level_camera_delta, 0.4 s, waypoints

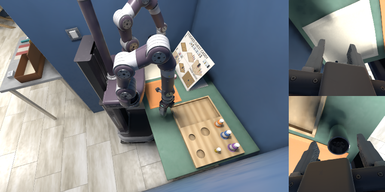R 88 844 438, 2 100 -1, -67 1 -74, 80. L 81 793 959, 0 100 1, -33 1 -94, 48. Base. Camera 973, -6 84 54, 100 7 0

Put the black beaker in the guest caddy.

R480519518502496501500 L500500500 B500500500
